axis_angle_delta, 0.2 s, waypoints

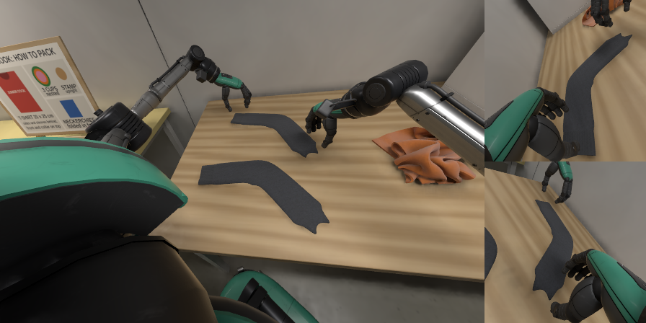R 552 167 874, 2 5 -100, 53 84 5, 53, tips 15 13 124, 21 80 126, 4 81 125, -12 82 122, -28 83 109. L 570 501 871, 3 -5 -100, -76 65 -5, 52, tips 15 -13 124, 21 -80 125, 4 -80 125, -12 -81 122, -28 -83 109. Base. Head 42 39. Camera 158 57 1209, 43 52 -74, 65 -75 -15

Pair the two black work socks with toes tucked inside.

right position: 0.5 2.3 -1.3; rotation: 0.26 -0.33 0.91 1.3; gripper: 5.3; thumb: 0.0 0.0 0.0; index: 0.0 0.0 0.0; middle: 0.0 0.0 0.0; ring: 0.0 0.0 0.0; little: 0.0 0.0 0.0
left position: 0.4 2.8 -1.7; rotation: 0.23 -0.06 -0.97 1.8; gripper: 5.2; thumb: 0.0 -0.1 0.0; index: 0.0 0.0 -0.1; middle: 0.0 0.0 0.0; ring: 0.0 0.0 0.0; little: 0.0 0.0 0.0
base: 0.0 0.0 0.0
head: -1.0 0.0
